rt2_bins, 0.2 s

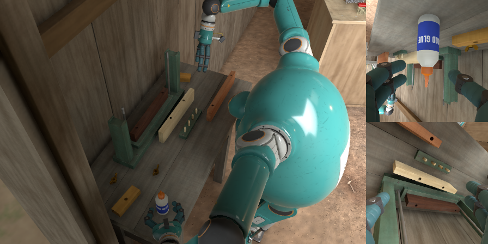R 407 -229 249, 1 40 -92, -51 79 34, 110, tips 0 -64 146, 12 63 147, -12 63 147. L 275 376 114, 51 -74 -44, 82 57 1, 60, tips 0 39 145, 12 -38 147, -12 -38 147. Base. Camera -11 824 1162, 28 -60 -75, -91 -42 0

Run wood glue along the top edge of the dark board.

0 128 128 128 128 128 128 33 128 128 128 128 128 128 128 128 128 128 128 128 128 128 128 133 128 128 128 128 128 128 128 128 128 128 128 128
